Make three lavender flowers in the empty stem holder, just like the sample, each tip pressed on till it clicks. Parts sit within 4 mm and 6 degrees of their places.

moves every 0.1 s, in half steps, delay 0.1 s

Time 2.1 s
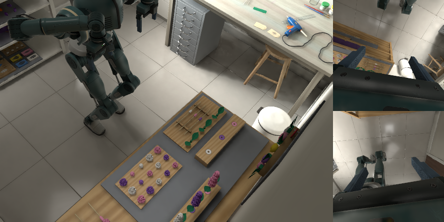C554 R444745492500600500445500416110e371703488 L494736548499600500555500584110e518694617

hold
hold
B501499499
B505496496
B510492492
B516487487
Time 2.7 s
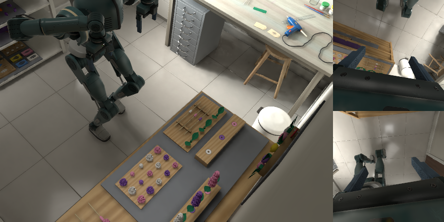C554 R444745490500600500445500417110e371703488 L494736546499600500556500583110e518694616

B521482483
B526478479
B530474476
B534471472
B537468469
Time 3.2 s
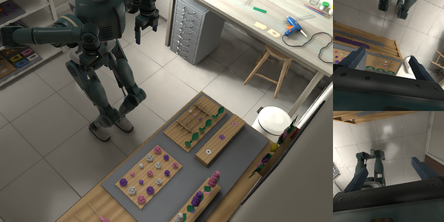C554 R440745469500600500437500422110e366703472 L494736520499600500563500578110e524694586

B540465467
B542463466
B543462464
B544462463
B544462463
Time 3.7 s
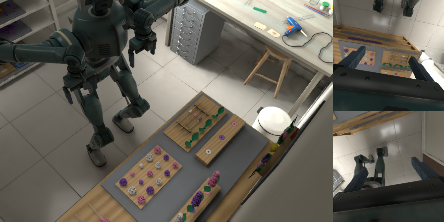C554 R429745438500600500428500431110e357703451 L490736481499600500573500569110e529694543

B544462464
B542463465
B540465467
B537468469
B534470472
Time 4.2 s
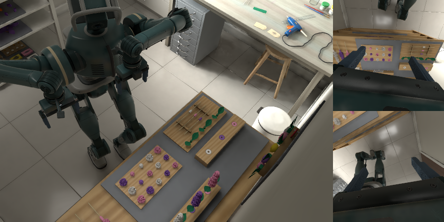C554 R416745411500600500420500440110e347703435 L482736447499600501580500560110e528694508

B531474475
B526478479
B522482482
B517486486
B511491491
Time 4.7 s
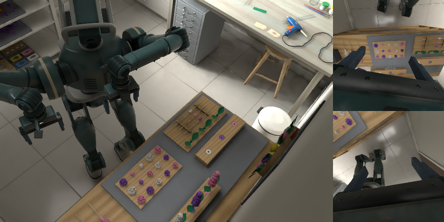C554 R405745393500600500415500448110e337703421 L473736422499600501585500552110e524694475

B505495496
hold
hold
hold
hold
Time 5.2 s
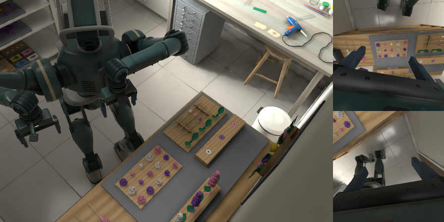C554 R404745391500600500414500448110e336703420 L473736421499600500586500552110e524694473

hold
hold
L505506503500496498460
L512512509499492498460
L524522519499486496460
L534532527500480492460
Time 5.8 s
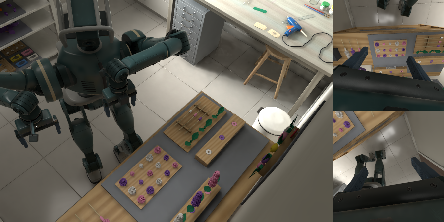C554 R404745391500600500414500448110e336703420 L475739423501600500582499557089e526694475

L545542534499474487460
L550550540499468487460
L555554543499466487460e531498541
L557554543499466487463
L555552543500466485500
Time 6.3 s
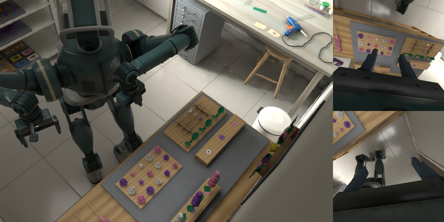C554 R404745391500600500414500448110e336703420 L489753434513599501562491578044e535695485

L555552543500466485500
L555552543498466485500
L555554543497466487500e519504532
L555554543499466487500
L555554543500466485500
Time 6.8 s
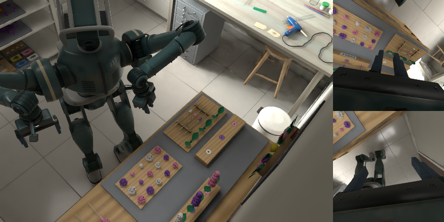C554 R404745391500600500414500448110e336703420 L504768446524597507532486594025e542697493

L555554543500466485500
L555552543499466487500
L555552543499466487500e517514521
L555554543500466485500e516514519
L555554543500466485500e527532517
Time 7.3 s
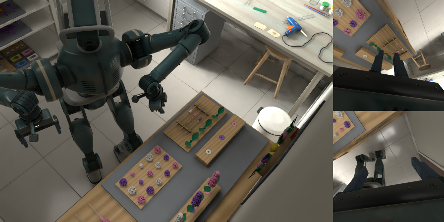C554 R404745391500600500414500448110e336703420 L519783458533593516498484599025e547701499

L555554543500466485500e539550518
L557554545498466485500e543564525
L555554545497468487500e542572531
L555552545499468487500e535570534
L555552543500466485500e527556534
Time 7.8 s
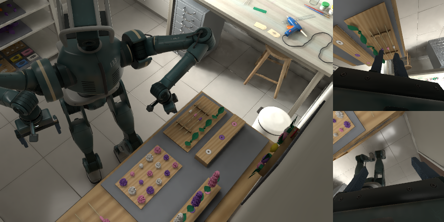C554 R404745391500600500414500448110e336703420 L534798470538589526465487593025e558718507

L555554545500466485500e523558539
L555554545500466485500e520558542
L555554545498466485500e517560548
L553552542497468487500e509552544
L546546539499472489500e506544541
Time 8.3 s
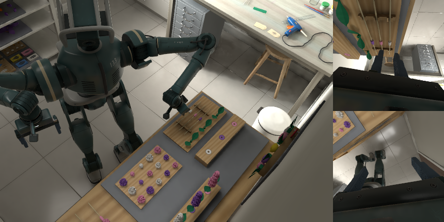C554 R404745391500600500414500448110e336703420 L549813482539584538436495577025e563734518

L538538530501476490500e505536530
L526524521500484494500
L515514512499492496500
L507506506499496498500
hold
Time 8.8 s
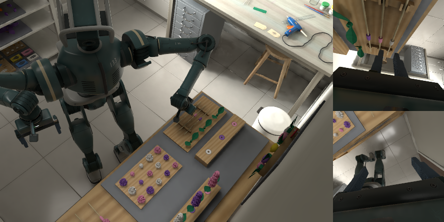C554 R404745391500600500414500448110e336703420 L555819488538582543426499567025e564739523

hold
hold
L498508500
L498518501e502514500
L497534505500500502500e501526502
L498544508499500504500
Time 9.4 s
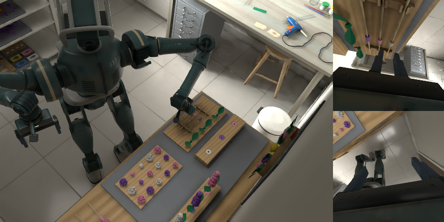C554 R404745391500600500414500448110e336703420 L555822488538582543426499567025e564742523

L503546511
Re500498500 L507544514500500502500e499526510
L507532512
L508520510
hold
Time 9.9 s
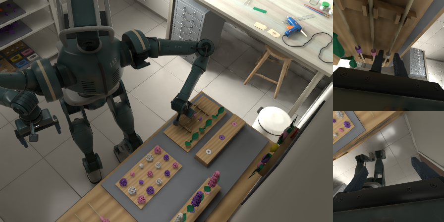C554 R404745391500600500414500448110e336703420 L556832491536583543426498567025e564747525

hold
hold
L500500500500500500484
hold
hold
hold
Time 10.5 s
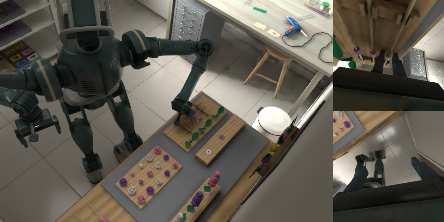C554 R404745391500600500414500448110e336703420 L556833491536583543426498567012e564747525

hold
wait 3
L500490500
L500476500
L500454498498498501500
L501440494493498502500
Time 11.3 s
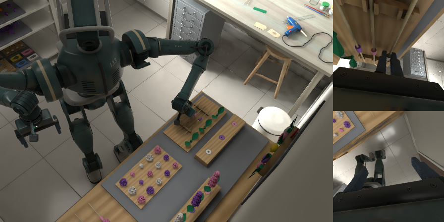C554 R404745391500600500414500448110e336703420 L556829491536583543426498567011e563746528

L502448484487494503500
L502462476480490507500
L504470468473488510500
L506472462468488511500
L504472460468486511500
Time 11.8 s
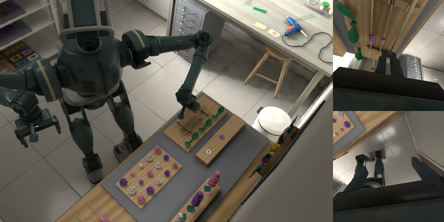C554 R404745391500600500414500448110e336703420 L557817485527592529420505560011e561744538

L504474460468486512500
L505474458466486512500
L504472460466486510500
L504474460466486510500
L506476460466486512500
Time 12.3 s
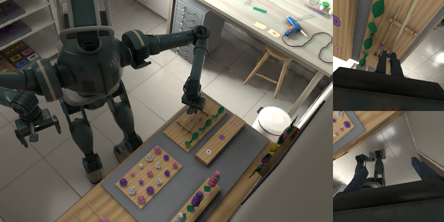C554 R404745391500600500414500448110e336703420 L558810473515599502412513546011e558744546

L506476460466486512500
L506478460466486510500
L507480458466486510500
L507484458466488512500
L506486460466488512500
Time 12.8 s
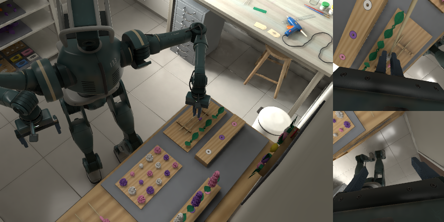C554 R404745391500600500414500448110e336703420 L560804462506596472405514529011e556746552

L506488460466486510500
L507488458466486510500
L507490458466486512500
L508490461466486512500
L508490461466486510500
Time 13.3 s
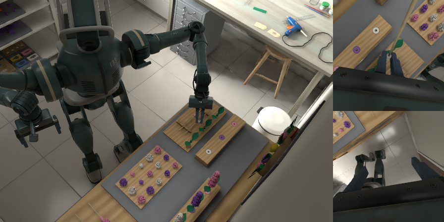C554 R404745391500600500414500448110e336703420 L561800451502583444401510511011e554747555

L506490460466486510500
L506490460466486510500
L507490465471488509500
L505492470475492508500
L503496480482494506500
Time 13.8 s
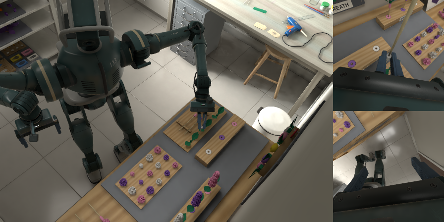C554 R404745391500600500414500448110e336703420 L563797440503563422400501497011e554747555

L501496488489496503500
hold
hold
hold
L508500494
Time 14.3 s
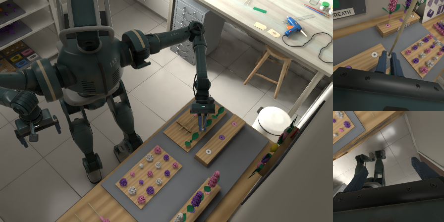C554 R404745391500600500414500448110e336703420 L564797438504558418400499494011e554747555

L517502484
L531502467
L542502455498500500500
Re500500500 L545506454e522484446
L540510458
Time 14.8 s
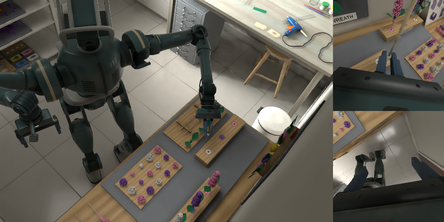C554 R404745391500600500414500448110e336703420 L572798429504557418400499495011e559745544

L527514474
L511526490
L505528497
L502530500
L500534500
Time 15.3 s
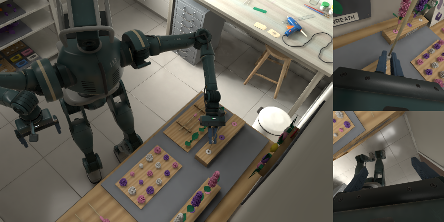C554 R404745391500600500414500448110e336703420 L576804425504557418400499494011e561745538

L500540500
L500536500
L500526500498500500500
L500512500
L500504500500500500514
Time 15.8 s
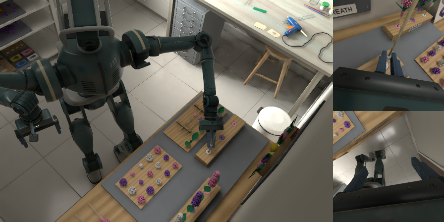C554 R404745391500600500414500448110e336703420 L576812426505556417400499494011e562747536

hold
hold
hold
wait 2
L498496508
L497494520
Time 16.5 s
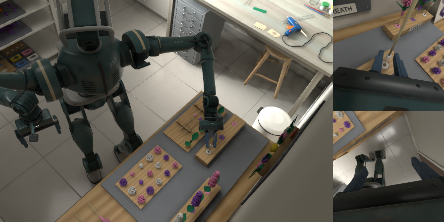C554 R404745391500600500414500448110e336703420 L576812426504556418400499494025e562747536

L496492538502502500500
L494492548502504499497
L489496543505510497500
L482504529509518498500
L477510517513524497500
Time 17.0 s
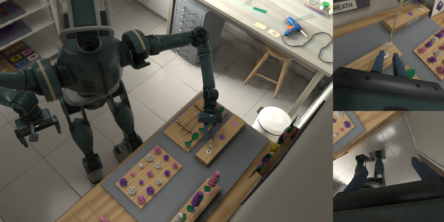C554 R404745391500600500414500448110e336703420 L574811436499560420400501502022e558748546

L474514512516528496500
L472516511516530494500
L472516513516530494500
L472516513518530494500
L472518511518532494500
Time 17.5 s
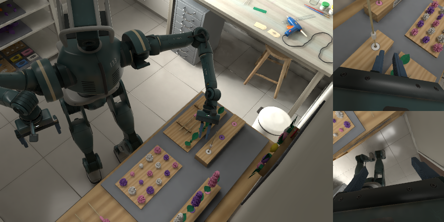C554 R404745391500600500414500448110e336703420 L566815440482572433405504530022e559747544

L472516511518532494500
L472516513518530494500
L474516512516530494500
L474516512516530496500
L477514511516526496500e508492475
